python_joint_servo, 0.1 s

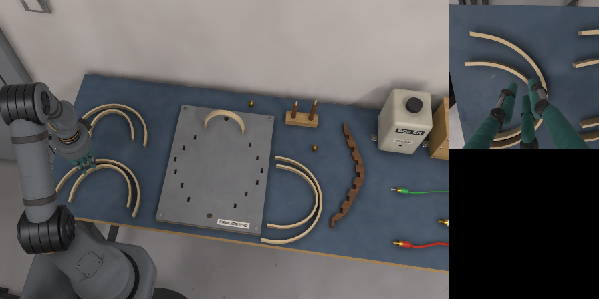R joints -62 48 41 121 -2 20 53, 442 224 51, 0 2 -100, 73 69 1, 23. Torso joints 847. Base. Camera -140 -319 1400, 46 7 -88, 15 -99 0
arm.servo_j([-1.084, 0.833, 0.721, 2.120, -0.028, 0.341, 0.922])
arm.gripper.move(0.023)
torso.move(0.847)
base.move(0.000, 0.000, 0.000)

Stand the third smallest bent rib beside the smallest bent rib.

arm.servo_j([-1.093, 0.834, 0.762, 2.111, -0.058, 0.311, 0.972])
